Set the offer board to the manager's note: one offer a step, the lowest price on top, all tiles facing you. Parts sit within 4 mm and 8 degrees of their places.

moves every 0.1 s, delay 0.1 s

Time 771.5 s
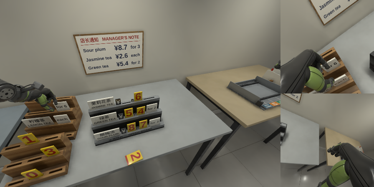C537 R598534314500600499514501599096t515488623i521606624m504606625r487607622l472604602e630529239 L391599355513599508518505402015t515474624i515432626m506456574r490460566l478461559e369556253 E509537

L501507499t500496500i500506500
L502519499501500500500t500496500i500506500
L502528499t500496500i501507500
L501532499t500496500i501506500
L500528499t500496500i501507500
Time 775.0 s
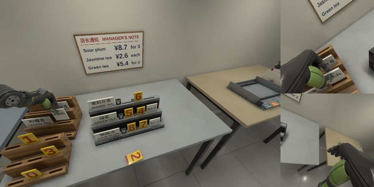C537 R598533314500600499514501599096t515488623i521606624m504606625r487607622l472604602e630529239 L393602356514599509519506402000t515464624i517448626m506455564r490458558l478459552e369555254 E509537

L538471513500499500500
L545479517500498500500e509492535
L547486520500498500500
L547489521500498500500
L546494521
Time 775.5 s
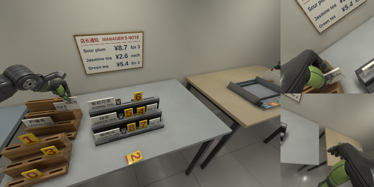C537 R598534314500600499514501599096t515488623i521606624m504606625r487607622l472604602e630530239 L415591364513599509521506402000t515464624i517448626m506455564r490458558l478459552e374553272 E509537

L546494521500498500500
L547495522500498500500
L547496523500498500500
L547496523501498500500e532492538
L547496522501498500500e535491536
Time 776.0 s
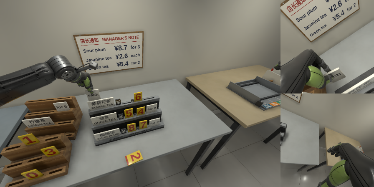C537 R598534314500600499515501599096t515488623i521606624m504606625r487607622l472604602e630530239 L440589377513599508525505403000t515464624i517448626m506455564r490458558l478459552e389549294 E509537

L546496521500498500500e538493534
L547497521e540496532
L548497520500498500500e543497529
L548498519e546497527
L549498517501498500500e547497523
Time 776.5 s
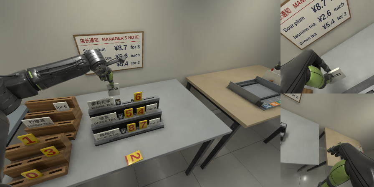C537 R598534314500600499514501599096t515488623i521606624m504606625r487607622l472604602e629530238 L465587389513599508528505404000t515464624i517448626m506455564r490458558l478459552e410547311 E509537

L549498514501498499500e550498521
L550498511500498499500e549499516
L550498506500498500500e551499513
L550498500501498500500e548498509
L548500492501498500500
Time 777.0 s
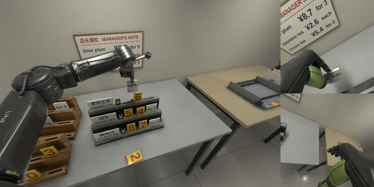C537 R598534313500600499514501599096t515488623i521606624m504606625r487607622l472604602e629530238 L492587396513599509532504405000t515464624i517448626m506455564r490458558l478459552e436545319 E509537

L543501482500498500500
L533502476500498500500
L520503476
L510504482
L502502491
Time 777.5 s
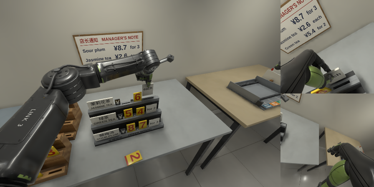C537 R597534313500600499514501599096t515488623i521606624m504606625r487607622l472604602e629530238 L510589387512599510534505406000t515464624i517448626m506455564r490458558l478459552e445546320 E509537

L499500497
hold
hold
Lt501492498i501506498
hold
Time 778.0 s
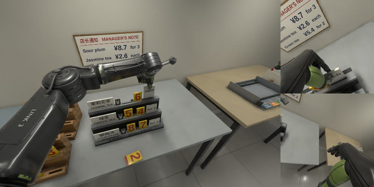C537 R598534314500600499514501599096t515488623i521606624m504606625r487607622l472604602e629530238 L511589385512599509534505406000t515464624i517448626m506455564r490458558l478459552e445546319 E509537

L497498499
hold
hold
hold
L500501498500499499500
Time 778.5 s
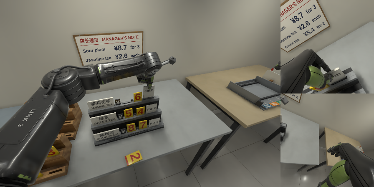C537 R598534314500600499514501599096t515488623i521606624m504606625r487607622l472604602e629530238 L511589386512599509534505406000t515464624i517447626m506455564r490458558l478459552e445546319 E509537

L500504497501499499500
L500507497
L499509498e501502500
L498511499500499500500
L498510499
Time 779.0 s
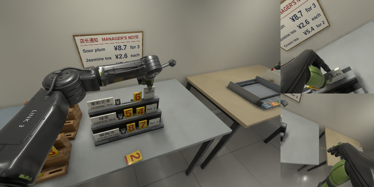C537 R598534314500600499515501599096t515488623i521606624m504606625r487607622l472604602e629530238 L511593385513599510535505407000t515464624i517447626m506455564r490458558l478459552e445547320 E509537

L499509499
L499508499
hold
hold
hold
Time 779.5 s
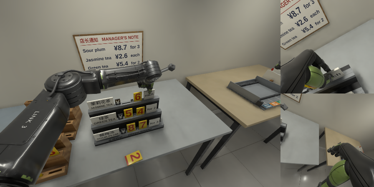C537 R598534314500600499514501599096t515488623i521606624m504606625r487607622l472604602e629529238 L511597385513599511536505407000t515464624i517447626m506455564r490458558l478459552e445549320 E509537

hold
hold
L498500499
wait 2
Lt501496499i501504499
L499500498t499500500i500501500
Lt500502500i500498500
L499499498t500504500i499496500
L499497499t500510500i498487499m500501503r500500502l500500502
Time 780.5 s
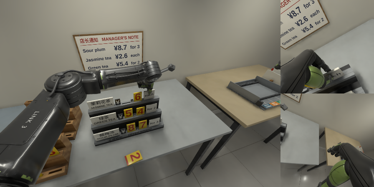C537 R598534314500600499514501599096t515488623i521606624m504606625r487607622l472604602e629529238 L511597385513599510536505407000t515466624i517447626m506455564r490458558l478459552e445549320 E509537

L499493499t500513499i498481498m500501505r500501504
L499484499t500507500i499487498l500502505
L498476497500501500500t500501500i500495500r500500503
L495475488500505500500i500501501m500500502r500500503l500500503
L491481478499510501500m500500502l501500502
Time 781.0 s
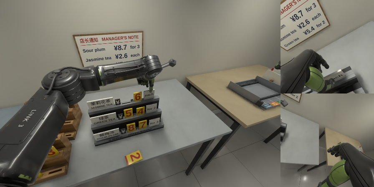C537 R598534313500600499514501599096t515488623i521606624m504606625r487607622l472604602e629529238 L511589383513599510533505406017t515475624i515431626m506456569r490459563l478461557e443545319 E509537

L486492464499519502500t500499500m500500502r500500502e462493496
L483505451499526502500m500500502r500500502e450499492
L481518446498530503500m500500502l500500501
L482530446498532504500m500500502r500501501
L484538449499534504500m500500502
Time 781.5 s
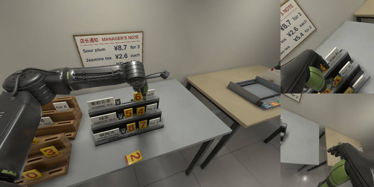C537 R598534314500600499514501599096t515488623i521606624m504606625r487607622l472604602e629530239 L503594359510599503487504401015t515474624i515432626m506457572r490459566l479461559e419547315 E509537

L486543453499534503500m500500502e462521485
L487547456499533503500e468520485
L488549458500533503500
L488550458500533503500
L487548459501532503500
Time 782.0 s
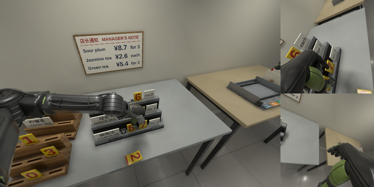C537 R598534314500600499514501599096t515488623i521606624m504606625r487607622l472604602e629530239 L497619336504600498432501427015t515474624i515432626m506457574r490460566l478461559e403559307 E509537

L487542459501530503500
L488534460501527502500e488508490
L490523467501517501500e491505492
L492515477501508500500
L495507487500503500500
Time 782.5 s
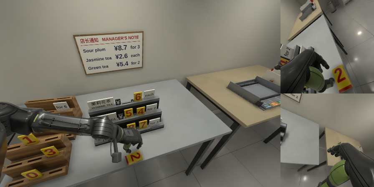C537 R598534314500600499514501599096t515488623i521606624m504606625r487607622l472604602e629530239 L491636318500600500409500458015t515474624i515432626m506457574r490460566l478461559e396565302 E509537

hold
hold
hold
hold
hold
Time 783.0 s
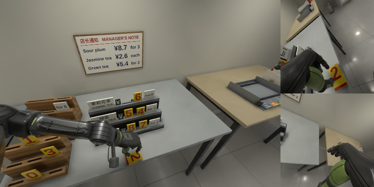C537 R598534314500600499514501599096t515488623i521606624m504606625r487607622l472604602e629530239 L491637317500600500409500459015t515474624i515432626m506457574r490460566l478461559e396565301 E509537

hold
hold
Lt500501500i500498500m500500501
Lt500509502i500489502m499499510
Lt500522502i503477502m498485535
